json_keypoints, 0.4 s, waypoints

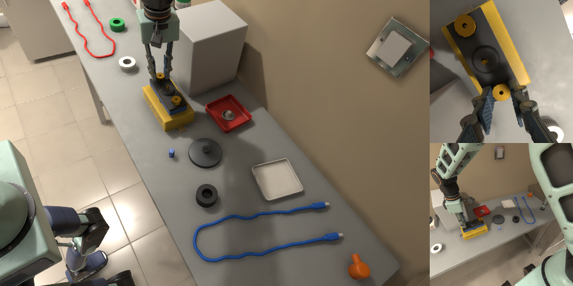R 498 249 113, 0 0 -100, -97 25 0, 26. Base. Camera 219 -313 675, 41 40 -82, 82 -56 14
{"arm": {"points": [498.1, 248.6, 233.4, 520.2, 242.9, 113.4, 475.9, 254.2, 113.4]}, "base": [0.0, 0.0, 0.000]}

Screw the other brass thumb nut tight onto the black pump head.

{"arm": {"points": [497.5, 247.7, 233.8, 525.2, 255.1, 113.9, 471.4, 238.9, 113.7]}, "base": [0.0, -0.2, 0.000]}
